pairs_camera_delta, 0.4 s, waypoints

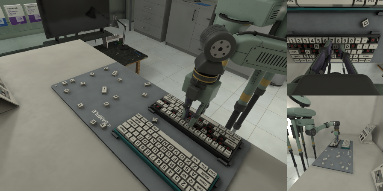R 149 68 553, -8 77 63, -71 -49 51, 21. Camera 440, 8 -78 -62

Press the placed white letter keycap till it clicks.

position x=+0 y=-4 z=-3 rotation rx=+0.0 ry=+0.0 rz=+0.1 grip=-21
